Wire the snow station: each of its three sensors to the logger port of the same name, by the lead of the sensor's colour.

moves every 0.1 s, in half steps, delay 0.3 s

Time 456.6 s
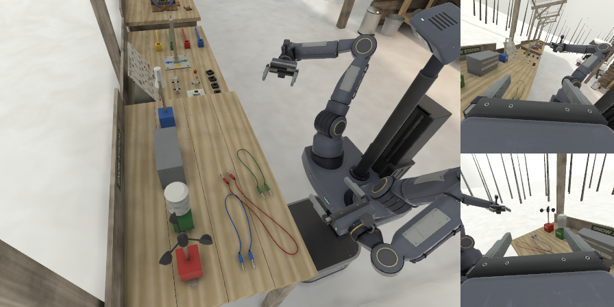C549 R552652481467507406406503533110e642628509 L577662357464507593590475536110e658622338

hold
B503497498
R502500499 L502500499 B512488494
R498500501 L498500501 B523476489
B531466484
B537459481
B538458480
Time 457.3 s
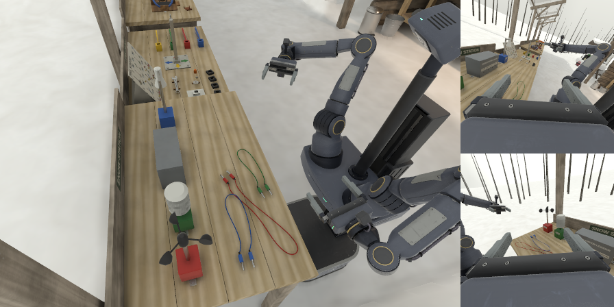C549 R550652483466507406406502535110e640628510 L574661359465507594590475535110e655622339

B536462481
B527471486
B518481491
hold
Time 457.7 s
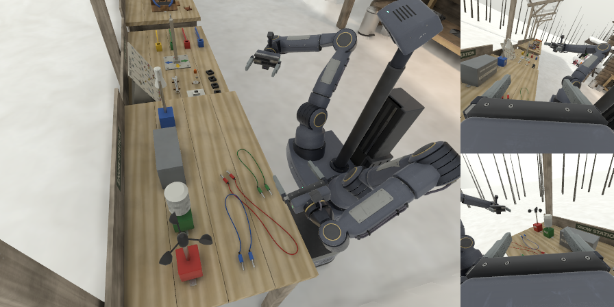C549 R532653500461507408408503540110e626628521 L549662375471507595592475530110e631622350

hold
hold
hold
hold
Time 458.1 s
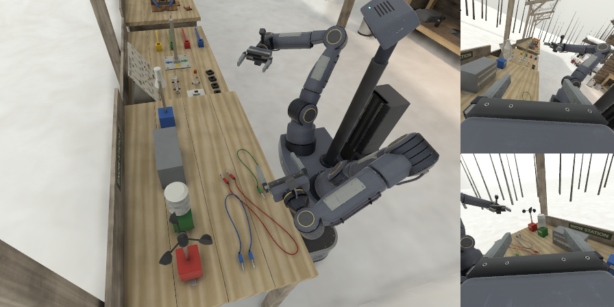C549 R526653507459507409409503541110e618628527 L540662381473507596593475528110e619622356

hold
hold
R501506480503498501460
R499516460504496499460
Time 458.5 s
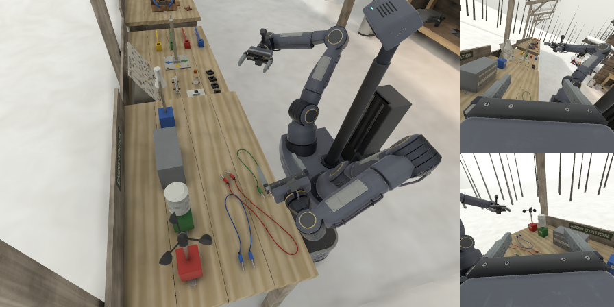C549 R526652506459507409409503542110e618628527 L540662381473507596593475528110e619622355

R499528433509494499460
R497536417512492499500
R497540403513490498460
R497542396514490500460
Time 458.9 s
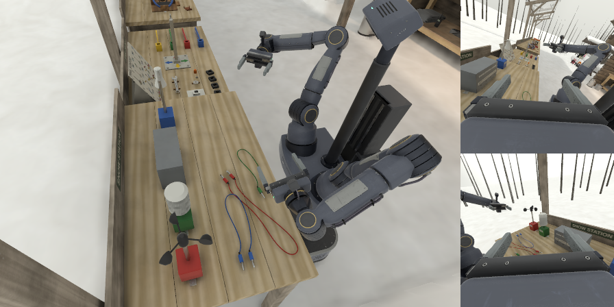C549 R525655501460509409408502540103e618628526 L540662381473507596593475528110e619622355

R498544393514490500462
R497544396514490500500
R496544397515490497500
R496544397515490497500
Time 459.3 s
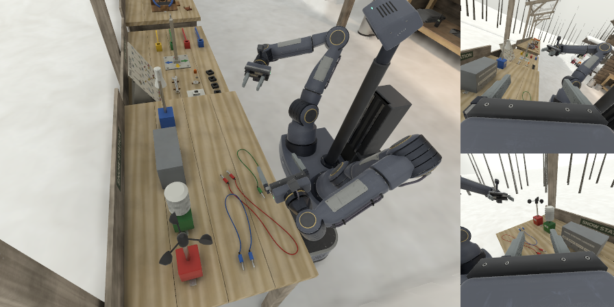C549 R524663480467518407406499533046e618627526 L540662381473507596593475528110e619622355

R497544396513490498500
R497544396514490500500
R496544394514490500500
R496544394514490500500
